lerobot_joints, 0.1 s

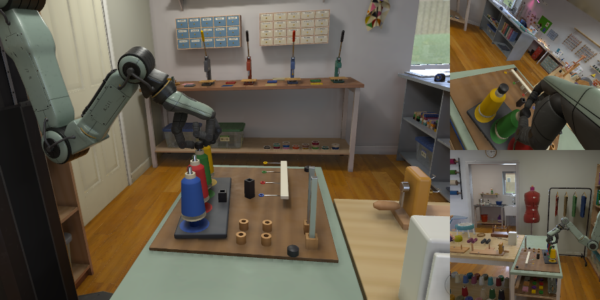R joints 4 5 129 21 -99 -24, 529 57 1020, 4 2 -100, 87 49 5, 9, tips 23 36 129, 24 75 130, 8 53 78, -13 51 69. Torso joints 722. Camera 846 -699 1282, -30 90 -31, 95 30 -4
{"j1.pos": 4.4, "j2.pos": 4.6, "j3.pos": 129.4, "j4.pos": 21.2, "j5.pos": -98.6, "j6.pos": -24.0, "grip.pos": 8, "thumb_x.pos": 22.8, "thumb_y.pos": 35.5, "thumb_z.pos": 129.0, "index_x.pos": 23.7, "index_y.pos": 74.5, "index_z.pos": 130.5, "middle_x.pos": 8.2, "middle_y.pos": 53.0, "middle_z.pos": 78.2, "ring_x.pos": -13.3, "ring_y.pos": 51.0, "ring_z.pos": 69.4, "t1.pos": 721.9}

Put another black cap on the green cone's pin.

{"j1.pos": 4.4, "j2.pos": 4.6, "j3.pos": 129.4, "j4.pos": 21.2, "j5.pos": -98.6, "j6.pos": -24.0, "grip.pos": 9, "thumb_x.pos": 22.9, "thumb_y.pos": 35.4, "thumb_z.pos": 128.6, "index_x.pos": 23.9, "index_y.pos": 75.0, "index_z.pos": 129.9, "middle_x.pos": 8.2, "middle_y.pos": 53.1, "middle_z.pos": 78.2, "ring_x.pos": -13.3, "ring_y.pos": 51.1, "ring_z.pos": 69.4, "t1.pos": 721.9}
